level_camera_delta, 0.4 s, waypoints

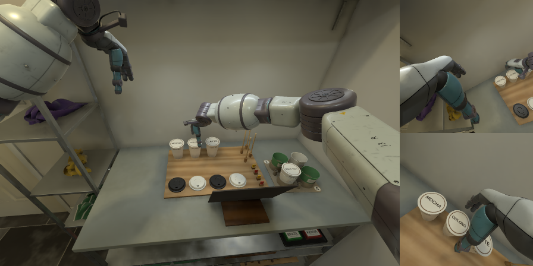R -17 581 758, 1 100 0, -23 1 97, 108, tips 21 -6 153, 34 122 155, 9 122 155. L -276 185 574, 0 100 0, 12 0 -99, 119, tips 22 14 152, 30 -130 154, 6 -130 154. Base. Camera 746, 0 58 81, 100 0 0

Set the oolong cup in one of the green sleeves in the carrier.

R489511508501501500500t500500500i500500500m500500500 L501498499500500500500 B500500500
